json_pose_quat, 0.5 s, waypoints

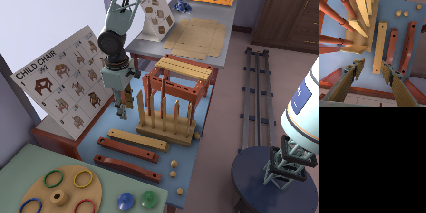R 833 225 181, -1 -2 -100, -3 100 -2, 61. Base. Camera 479 778 819, 24 -68 -70, -94 -33 0
{"arm": {"position": [0.833, 0.225, 0.181], "rotation": [0.007, 0.015, -1.000, 0.009], "gripper": 0.061}, "base": [0.000, 0.000, 0.000]}

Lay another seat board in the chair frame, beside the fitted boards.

{"arm": {"position": [0.833, 0.256, 0.075], "rotation": [0.000, 0.020, -1.000, 0.001]}}
